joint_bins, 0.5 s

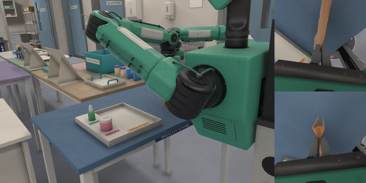R joints 114 56 -101 115 -75 92 -61, 509 -273 981, 0 0 -100, -88 -48 0, 7. L joints 118 4 -99 104 116 -77 33, 418 -106 982, 0 -1 -100, -88 -47 0, 5. Torso joints 519. Base. Camera -274 785 1298, 68 -66 -31, -71 -70 -6

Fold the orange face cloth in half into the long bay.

119 82 134 100 132 122 73 15 143 144 118 153 136 140 199 10 128 128 128 128
